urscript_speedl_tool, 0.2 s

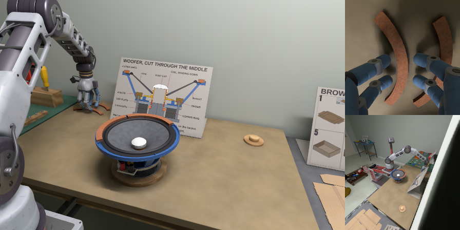R -389 465 992, -1 100 0, 26 0 96, 32, tips 18 -24 147, 18 24 147, -18 24 146, -18 -24 147. Base. Camera 488, 2 45 89, 100 -5 0

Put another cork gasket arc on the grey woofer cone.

speedl(in_tool([-0.001, 0.003, 0.017, 0.00, 0.00, 0.00]), a=5)
rq_move(190)
set_thumb([0.000, 0.000, 0.000])
set_index([0.000, 0.000, 0.000])
set_middle([0.000, 0.000, 0.000])
set_ring([0.000, 0.000, 0.000])
set_base([0.000, 0.000, 0.00])
